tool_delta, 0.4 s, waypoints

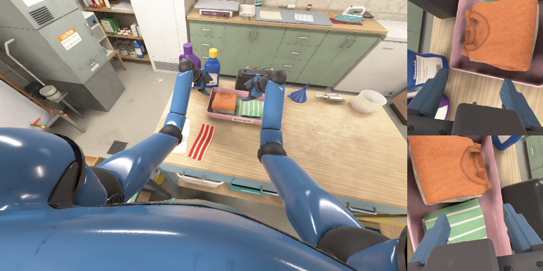R 242 532 625, -27 78 56, 18 -53 83, 78. L 31 531 671, 48 78 40, -18 53 -83, 79. Base. Camera 703, 0 85 53, 100 0 0

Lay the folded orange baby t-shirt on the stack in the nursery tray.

R496494490501500500500 L496507490499500499500 B500500500
